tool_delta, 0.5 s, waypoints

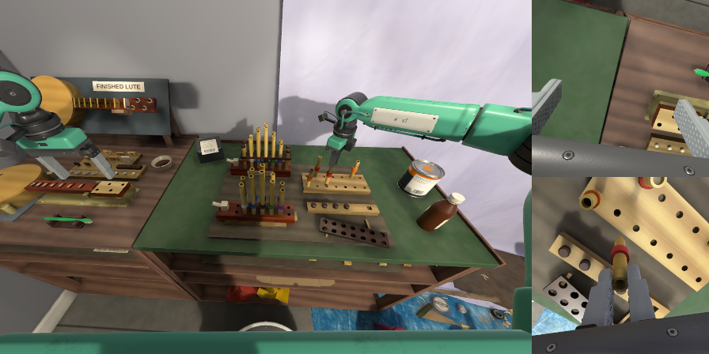R 253 428 518, 1 100 0, 69 -1 72, 14. L -468 321 341, 0 100 0, -100 0 -1, 110. Base. Camera 1521, 0 70 72, 100 0 0

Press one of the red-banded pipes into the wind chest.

R614346469501501463486 L500500500500500500500 B500500500
